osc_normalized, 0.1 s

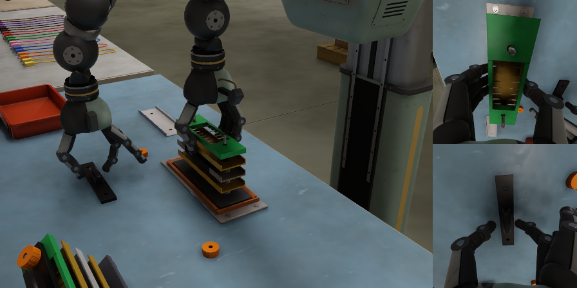R 621 -51 37, 1 1 -100, -100 0 -1, 33, tips 0 -25 145, 23 94 136, 0 26 146, -23 93 136. L 425 68 93, 0 0 -100, 100 -1 0, 47, tips 0 34 145, 23 -30 147, 0 -30 147, -23 -31 147. Base. Camera 813 776 488, -44 -78 -45, -87 50 -1

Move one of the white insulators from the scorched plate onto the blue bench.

[-0.030, -0.017, 0.116, 0.000, 0.000, 0.049, 0.48, 0.000, 0.000, 0.000, 0.000, 0.000, 0.000, 0.000, -0.008, -0.001, 0.000, 0.000, 0.000, 0.000, 0.000, 0.000, 0.000, 0.000, 0.000, 0.50, 0.000, -0.010, -0.001, 0.000, 0.009, 0.000, 0.000, 0.009, 0.000, 0.000, 0.009, 0.000, 0.000, 0.000, 0.000]
